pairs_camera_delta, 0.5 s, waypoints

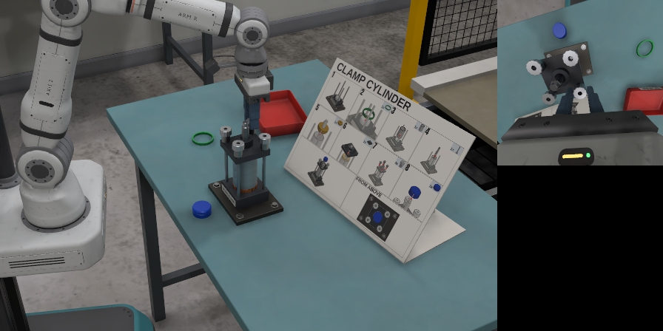R 7 -103 1580, 0 81 58, -30 -56 77, 27. Camera 1027, 0 -81 -58

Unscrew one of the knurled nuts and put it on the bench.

position x=+0 y=+0 z=+0 rotation rx=-0.2 ry=-19.1 rz=-13.5 grip=-11
